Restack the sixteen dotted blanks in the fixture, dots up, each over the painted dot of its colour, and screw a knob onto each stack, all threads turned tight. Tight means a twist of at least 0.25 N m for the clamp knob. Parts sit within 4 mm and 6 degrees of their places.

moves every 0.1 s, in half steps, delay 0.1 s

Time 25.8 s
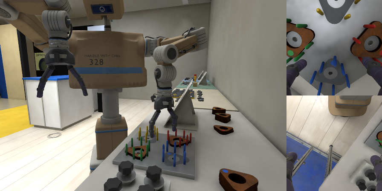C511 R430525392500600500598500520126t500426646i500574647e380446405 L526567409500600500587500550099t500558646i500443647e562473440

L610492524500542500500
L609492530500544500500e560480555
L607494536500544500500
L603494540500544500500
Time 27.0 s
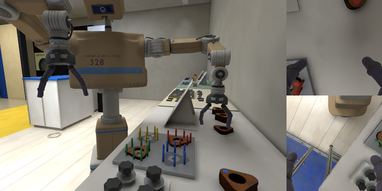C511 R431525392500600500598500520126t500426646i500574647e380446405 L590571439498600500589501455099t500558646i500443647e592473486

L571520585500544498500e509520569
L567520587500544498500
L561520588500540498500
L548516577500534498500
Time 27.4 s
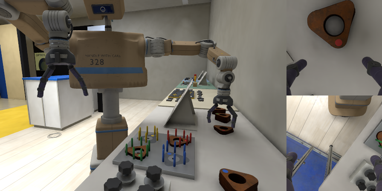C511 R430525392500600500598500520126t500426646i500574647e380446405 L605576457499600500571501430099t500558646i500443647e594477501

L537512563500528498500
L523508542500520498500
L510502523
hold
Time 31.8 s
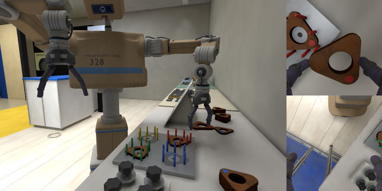C511 R430525392500600500598500520126t500426646i500574647e380446405 L560567423500600500585500553085t500551646i500450647e584476463

L409504495498448500500e464502445
L420502498498454500500e466506454
L438500503500466502500
L456498503500478502500
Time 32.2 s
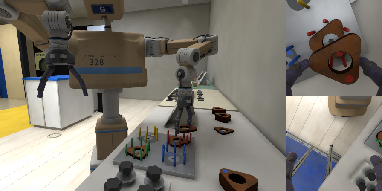C511 R430525392500600500598500520126t500426646i500574647e380446405 L542569422500600499561500579085t500551646i500450647e577477454

L476498504500488500500
L492496503500496500500
hold
hold
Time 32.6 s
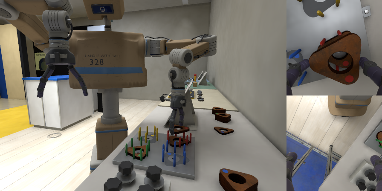C511 R430525392500600500598500520126t500426646i500574647e380446405 L538570422500600500555501583085t500551646i500450647e576478452

hold
hold
L500510502
L502526500
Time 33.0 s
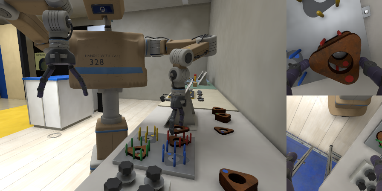C511 R430525392500600500598500520126t500426646i500574647e380446405 L538571422499600500555501583085t500551646i500450647e576478452

L500534502
L498532502
L498532502
L498532500t500484499i500522499
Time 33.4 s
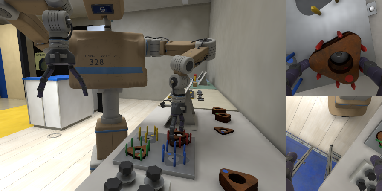C511 R430525392500600500598500520126t500426646i500574647e380446405 L538579422499600500555500583085t500551646i500450647e574483452

L498520502500500498500t500495500i500508500
L498506502t500501500i500499500
Lt500503500i500497500
Lt500505500i500495500
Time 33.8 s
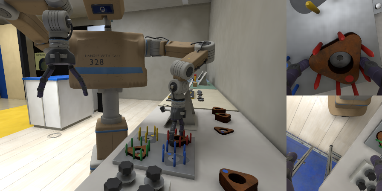C511 R430525392500600500598500520126t500426646i500574647e380446405 L538582422500600500555500583089t500553646i500448647e574485451

Lt500507500i500493500
L498498502t500505500i500495500
Lt500502500i500498500
hold
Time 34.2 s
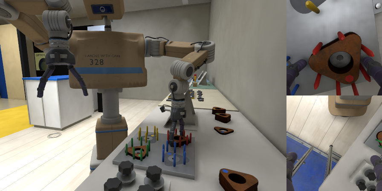C511 R430525392500600500598500520126t500426646i500574647e380446405 L538582422500600500555500583100t500559646i500442647e574485451

hold
L500498504
hold
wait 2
L498472502
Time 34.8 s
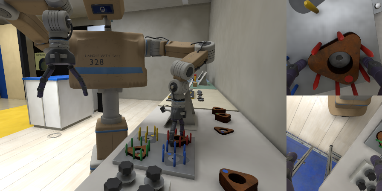C511 R430525392500600500598500520126t500426646i500574647e380446405 L538582422500600500555500583100t500559646i500442647e574485452

L500446502
L508432503500496500500e510456505
L525434506500490500500e517448515
L559454513502478500500e531456534
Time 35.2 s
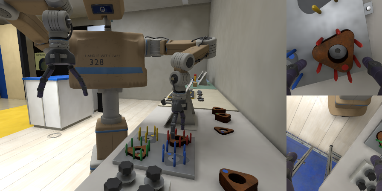C511 R430525392500600500598500520126t500426646i500574647e380446405 L541570423500600499552500585100t500559646i500442647e577477454

L588478519502468500500e540478553
L604490528500462500500e546492571
L607492536500460500500
L604498542500460500500
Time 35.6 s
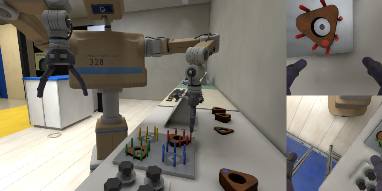C511 R431525392500600500598500520126t500426646i500574647e380446405 L562567428500600500528500596100t500559646i500442647e587474469

L602502546500458500500
L596510553500458498500
L593516561500458498500
L589522567500458498500
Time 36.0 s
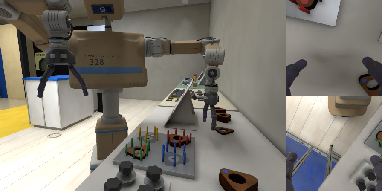C511 R430525392500600500598500520126t500426646i500574647e380446405 L583570439499600500498500600100t500559646i500442647e592476486

L584524570500460498500
L580526576502460498500
L574526578500460498500
L566526579500462498500
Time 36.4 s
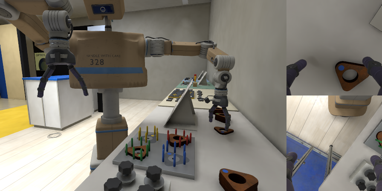C511 R430525392500600500598500520126t500426646i500574647e380446405 L601576454500600500469500595100t500559646i500442647e594478499

L554524574500468498500
L539518559500476498500
L525510542500484500500
L512502521500492500500
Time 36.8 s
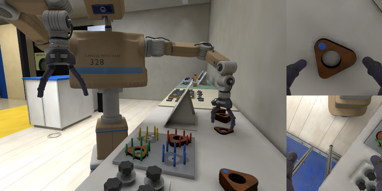C511 R430525392500600500598500520126t500426646i500574647e380446405 L610581466500600500452500588100t500559646i500442647e594479507

hold
hold
hold
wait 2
L496496500
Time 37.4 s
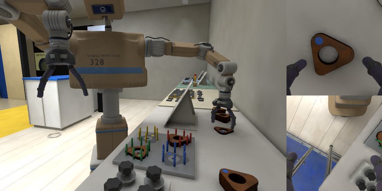C511 R430525392500600500598500520126t500426646i500574647e380446405 L611581467500600500451500587100t500559646i500442647e594479508

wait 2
L498496500
hold
L498498500
L498512502
L500528502
L500532502500498500500
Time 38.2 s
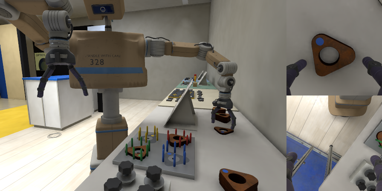C511 R430525392500600500598500520126t500426646i500574647e380446405 L611583467500600500451500587100t500559646i500442647e594479505

L498528502t500493500i500506500
L498516502t500487500i500512500
L496506502i500512500
Lt500502500i500503501
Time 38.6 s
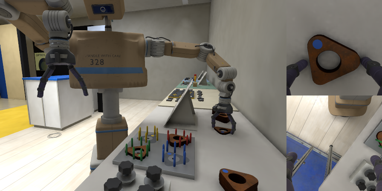C511 R430525392500600500598500520126t500426646i500574647e380446405 L612588466500600500450500586090t500553646i500446646e594481503

Lt500497500i500512501
Lt500489500i500523500
Lt500483500i500529499
hold
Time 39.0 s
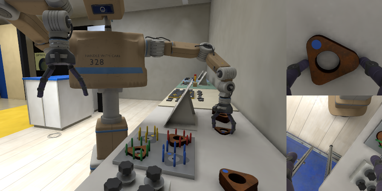C511 R430525392500600500598500520126t500426646i500574647e380446405 L612588466500600499450501586086t500551646i500449646e594481503

Lt500480499i500531497
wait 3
L492480495502506500500
L482458481502514500500
L466448454500530500500
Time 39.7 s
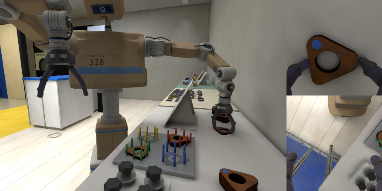C511 R431525392500600500598500520126t500426646i500574647e380446405 L611586465500600500452500588085t500551646i500450647e594480504

L449452440500544500500
L438458427500554500500e502488448
L436462423502556500500
L436462423502558500500
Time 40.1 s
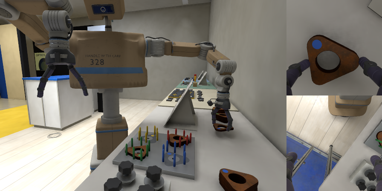C511 R430525392500600500598500520126t500426646i500574647e380446405 L600578452500600500483500599085t500551646i500450647e594478495

L432464427500558500500
L428464427500560500500
L428466427500558500500
L426466427500560500500
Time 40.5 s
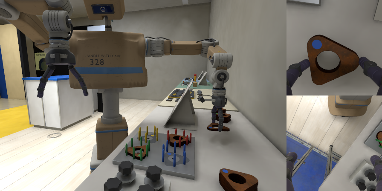C511 R431525392500600500598500520126t500426646i500574647e380446405 L587571436501600500526499597085t500551646i500450647e591475481

L426470429500558500500
L426478431500558500500
L424484432500558502500e457486417
L420490432498560502500e450490420
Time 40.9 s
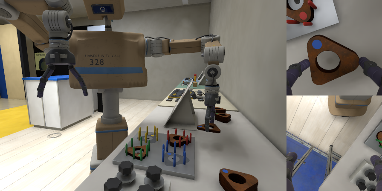C511 R430525392500600500598500520126t500426646i500574647e380446405 L571567421501600501564499577085t500551646i500450647e584473464

Re504500500 L419494434498560500500e444494420
Re504504500 L417500436498560500500e438500423
L419500438500558500500e432500425
L419502440500558500500e424500430
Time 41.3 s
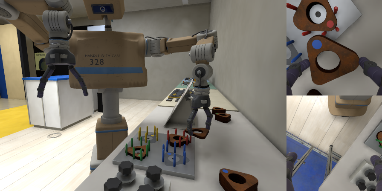C511 R430525392500600500598500520126t500426646i500574647e380446405 L555567406501600500591499541085t500551646i500450647e571472448

L417504440498558500500
L422502446498554500500
L428500453498548500500
L443500466498538500500
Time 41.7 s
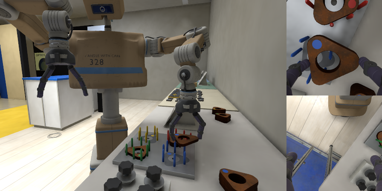C511 R430525392500600500598500520126t500426646i500574647e380446405 L538569394500600500600500502085t500551646i500450647e555473437

L462498477498526500500
L481498489500514500500
hold
L498496504498500500500
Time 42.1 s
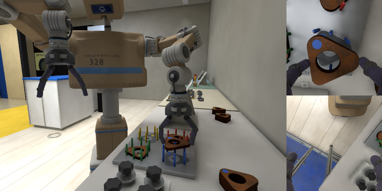C511 R430525392500600500598500520126t500426646i500574647e380446405 L531570389501600500599499484085t500551646i500450647e549474434

L500494504
hold
hold
hold
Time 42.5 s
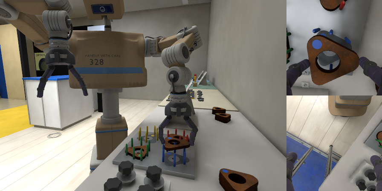C511 R430525392500600500598500520126t500426646i500574647e380446405 L531569389501600499599499485085t500551646i500450647e550473434

L500494506
L502496506
hold
hold
L498494504
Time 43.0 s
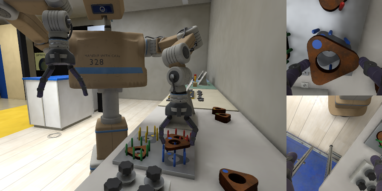C511 R430525392500600500598500520126t500426646i500574647e380446405 L531570389501600499599499485085t500551646i500450647e550474434

hold
L498500504
L498514504502498500500
L498524504502496500500
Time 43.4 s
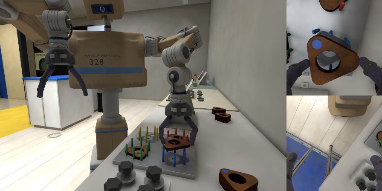C511 R430525392500600500598500520126t500426646i500574647e380446405 L531571389501600499599499485085t500551646i500450647e550475434

L498528504500498500500
L498528504
L498528504
L500528504
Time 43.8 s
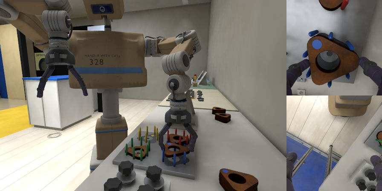C511 R430525392500600500598500520126t500426646i500574647e380446405 L531578390501600500599499486085t500551646i500450647e548480433

L498526504
L498520502t500490500i500515500
L498510502500500500500t500499500i500500501
Lt500502500i500498500
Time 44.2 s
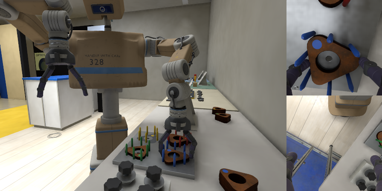C511 R430525392500600500598500520126t500426646i500574647e380446405 L531584389501600500599499486086t500552646i500449647e546484433

Lt500504500i500496500
L500498504t500507500i500493500
hold
Lt500503500i500496500
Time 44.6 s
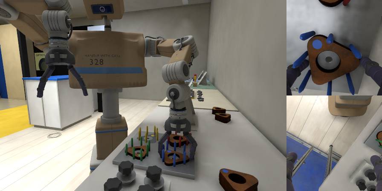C511 R430525392500600500598500520126t500426646i500574647e380446405 L531584390500600500599500486097t500558646i500444647e546484433

hold
L498484504i500498500
L498460504
L502438504500502500500
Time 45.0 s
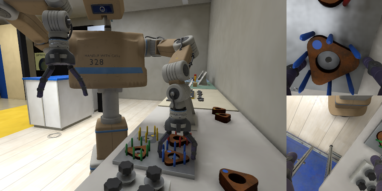C511 R430525392500600500598500520126t500426646i500574647e380446405 L531582390500600500599500486101t500559646i500441647e548481433

L505428508500504500500i500500499
L519438519502514500500
L545460535502530500500e544462521
L566480551500544500500e561466535
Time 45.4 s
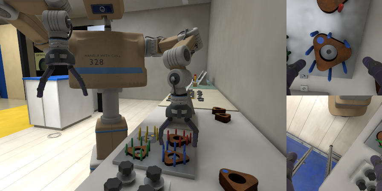C511 R430525392500600500598500520126t500426646i500574647e380446405 L534569392501600500598499479101t500559646i500441646e555472436

L577490562500550500500
L579492566502552500500
L580494568502552500500
L582496570502552500500e569500565
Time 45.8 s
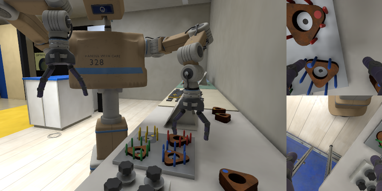C511 R430525392500600500598500520126t500426646i500574647e380446405 L550568404501600500584499445102t500559646i500441646e570467448

L580496572500550500500e568512573
L580496574502548500500e562512577
L578496576502546500500e554512580
L578494578502544500500e549510584
